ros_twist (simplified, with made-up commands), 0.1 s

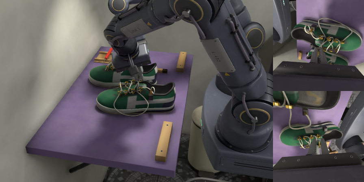R 412 -12 129, -34 25 -91, -93 -24 28, 13. L 401 25 128, -14 -46 -88, 93 24 -28, 5. Base. Camera 210 913 645, 18 -82 -54, -98 -22 0

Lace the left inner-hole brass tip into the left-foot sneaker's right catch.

right_twist: {linear: {x: -0.003, y: -0.014, z: 0.001}, angular: {x: 0.09, y: 0.02, z: -0.04}}
right_gripper: {position: 0.013}
left_twist: {linear: {x: -0.002, y: 0.004, z: -0.003}, angular: {x: 0.09, y: 0.03, z: -0.04}}
left_gripper: {position: 0.000}
cmd_vel: {linear: {x: 0.000, y: 0.000}, angular: {z: 0.00}}
